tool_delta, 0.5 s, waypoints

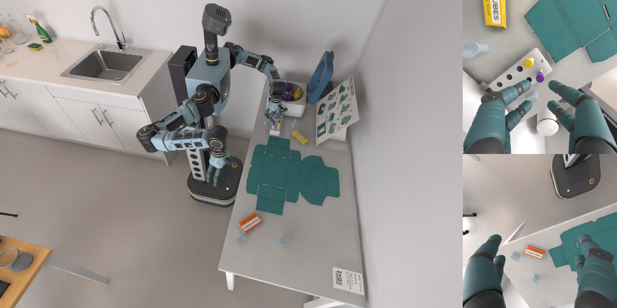R -52 823 544, 0 100 0, 56 0 83, 112, tips 19 -66 131, 19 66 131, -19 66 131, -19 -66 131. L 252 976 1051, 0 100 0, -77 0 -64, 25, tips 19 20 131, 19 -21 131, -19 -20 131, -19 20 131. Base. Camera 1094, -1 79 61, 100 1 0

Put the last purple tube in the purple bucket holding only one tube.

R500500500t500500500i500500500m500500500r500500500 L499500534500500501499t500500500i500500500m500500500r500500500 B500500500
